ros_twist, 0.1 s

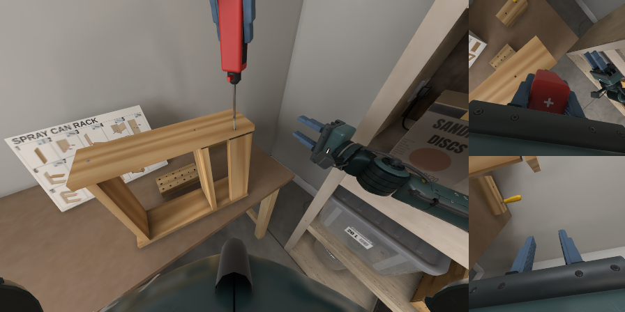R 498 -189 331, 87 49 0, 0 0 100, 40. L 475 -2 545, 25 -11 -96, -39 -92 0, 42. Base. Head 0 42. Camera 113 0 569, 74 0 -67, 0 -100 0

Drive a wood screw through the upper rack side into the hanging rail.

right_twist: {linear: {x: 0.000, y: 0.000, z: 0.000}, angular: {x: 0.00, y: 0.00, z: 0.00}}
right_gripper: {position: 0.040}
left_twist: {linear: {x: -0.001, y: 0.002, z: -0.038}, angular: {x: 0.00, y: 0.00, z: 0.00}}
left_gripper: {position: 0.032}
cmd_vel: {linear: {x: 0.000, y: 0.000}, angular: {z: 0.00}}
head: {pan: 0.00, tilt: 0.00}
